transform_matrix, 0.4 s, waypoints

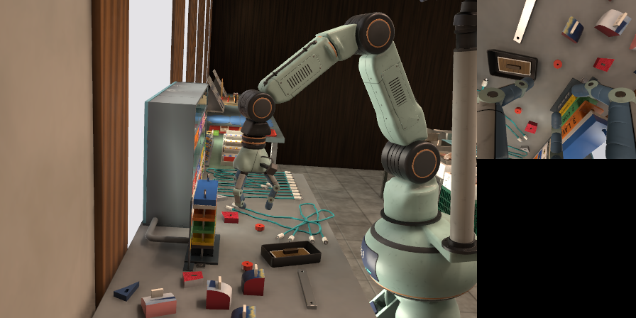R 418 146 178, 0 1 -100, 100 1 0, 65, tips 0 -49 147, 30 17 136, -33 19 141. Base. Camera 468 1254 577, -1 -97 -25, -100 0 7
matrix: -0.008 1.000 -0.003 0.418 1.000 0.008 0.005 0.146 0.005 -0.003 -1.000 0.178; gripper: 0.065; thumb: 0.000 -0.049 0.147; index: 0.030 0.017 0.136; middle: -0.033 0.019 0.141
base: 0.000 0.000 0.000

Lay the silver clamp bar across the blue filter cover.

matrix: -0.008 1.000 -0.009 0.353 1.000 0.008 0.004 0.191 0.004 -0.009 -1.000 0.126; gripper: 0.047; thumb: 0.000 -0.032 0.135; index: 0.027 0.015 0.132; middle: -0.026 0.015 0.132
